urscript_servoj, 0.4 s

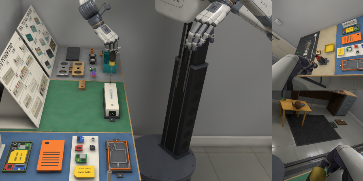R joints 75 38 -96 100 114 -60 -47, 405 -61 228, -25 -7 -96, -22 97 -1, 14, tips 14 26 124, 15 67 125, 6 45 63, -10 43 56, -22 41 51. L joints -8 74 40 120 77 -90 19, 428 455 466, 0 0 -100, -100 0 0, 96, tips 15 12 123, 21 -106 124, 4 -106 125, -13 -107 122, -28 -104 102. Torso joints 879. Base. Camera 1273 1106 846, -58 -65 -49, -78 62 10
servoj([1.3165, 0.6616, -1.6746, 1.7483, 1.9846, -1.0555, -0.8289]) # right
rq_move(217) # right
set_thumb([0.014, 0.026, 0.124]) # right
set_index([0.015, 0.067, 0.125]) # right
set_middle([0.006, 0.045, 0.063]) # right
set_ring([-0.010, 0.043, 0.056]) # right
set_little([-0.022, 0.041, 0.051]) # right
servoj([-0.1441, 1.3002, 0.6960, 2.0858, 1.3525, -1.5667, 0.3314]) # left
rq_move(0) # left
set_thumb([0.015, 0.012, 0.123]) # left
set_index([0.021, -0.106, 0.124]) # left
set_middle([0.004, -0.106, 0.125]) # left
set_ring([-0.013, -0.107, 0.122]) # left
set_little([-0.028, -0.104, 0.102]) # left
set_torso([0.879])
set_base([0.000, 0.000, 0.0000])

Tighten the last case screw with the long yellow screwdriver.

servoj([1.3971, 0.8353, -1.8410, 2.0279, 1.5009, -0.6129, 0.0872]) # right
rq_move(253) # right
set_thumb([0.016, 0.051, 0.116]) # right
set_index([0.019, 0.043, 0.116]) # right
set_middle([0.006, 0.045, 0.064]) # right
set_ring([-0.010, 0.042, 0.057]) # right
set_little([-0.022, 0.041, 0.052]) # right
servoj([-0.1424, 1.3064, 0.6925, 2.0835, 1.3546, -1.5645, 0.3335]) # left
set_base([0.000, 0.000, -0.0002])
